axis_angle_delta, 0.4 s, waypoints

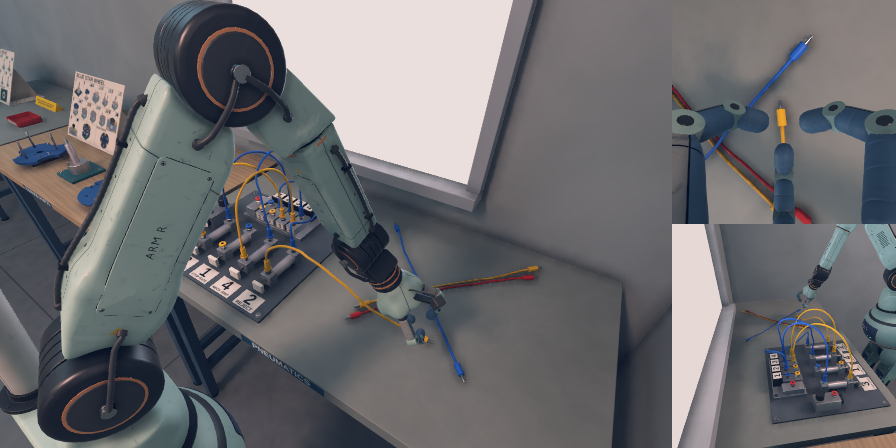R 417 -253 96, 29 -44 -85, -73 47 -49, 30, tips 0 -23 133, 20 12 132, -20 12 132. Base. Camera -50 -369 693, 65 46 -60, 57 -82 -1

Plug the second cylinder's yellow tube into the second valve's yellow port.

position: -0.1 1.7 -0.3; rotation: 0.06 -0.24 -0.97 25.7; gripper: 3.0; thumb: 0.0 0.0 0.0; index: 0.0 0.0 0.0; middle: 0.0 0.0 0.0
base: 0.0 0.0 0.0
